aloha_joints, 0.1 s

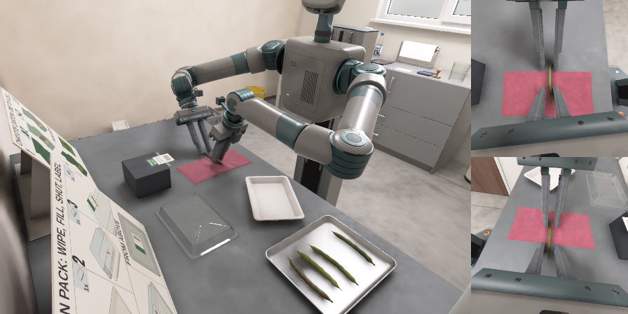R joints 66 42 -67 112 -88 66 -27, 556 -54 21, 0 63 -77, 100 0 0, 26. L joints 78 33 -78 115 -98 76 1, 552 25 25, 7 -38 -92, -98 -18 0, 20. Torso joints 616. Base. Camera 1045 778 567, -52 -68 -51, -81 59 4
[1.361, 0.574, -1.369, 2.001, -1.705, 1.328, 0.015, 0.15, 1.144, 0.734, -1.175, 1.957, -1.532, 1.155, -0.473, 0.20, 0.616, 0.000, 0.000, 0.000]

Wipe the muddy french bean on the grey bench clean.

[1.306, 0.598, -1.320, 2.025, -1.724, 1.216, -0.009, 0.15, 1.142, 0.735, -1.174, 1.954, -1.522, 1.159, -0.493, 0.20, 0.616, 0.000, 0.000, 0.000]
